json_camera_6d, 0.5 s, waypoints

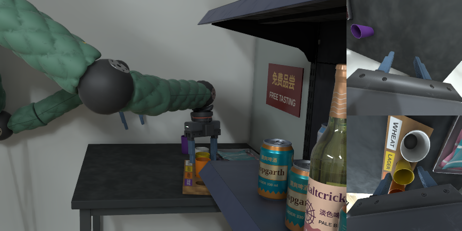R 97 139 1313, 3 100 7, 88 -6 46, 70. L -151 32 1558, 27 94 21, -95 30 -10, 53. Base. Camera 1228, 3 -98 -18
{"right": {"position": [0.097, 0.139, 1.313], "rotation": [-0.467, -0.049, 0.883, 0.884, -0.058, 0.464], "gripper": 0.070}, "left": {"position": [-0.151, 0.032, 1.558], "rotation": [0.157, 0.170, -0.973, -0.949, 0.298, -0.101], "gripper": 0.053}, "base": [0.000, 0.000, 0.000]}

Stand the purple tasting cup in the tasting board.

{"right": {"position": [0.096, 0.097, 1.316], "rotation": [-0.466, -0.048, 0.883, 0.884, -0.060, 0.464], "gripper": 0.070}, "left": {"position": [-0.151, 0.032, 1.557], "rotation": [0.157, 0.171, -0.973, -0.949, 0.298, -0.101], "gripper": 0.053}, "base": [0.000, 0.000, 0.000]}
